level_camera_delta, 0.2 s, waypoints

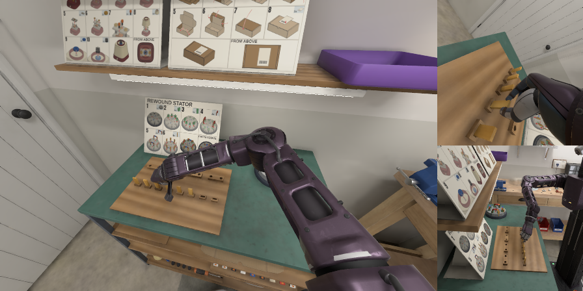R -212 494 357, 7 94 33, -98 0 22, 6, tips 13 25 105, 13 51 105, 6 36 59, -8 33 52, -18 33 48. Base. Head -7 39. Camera 1419, 0 63 77, 100 0 0

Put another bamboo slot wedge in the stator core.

R500471500500500500494t501506499i501495499m500500498r500501498l501500499 B500500500 E501501
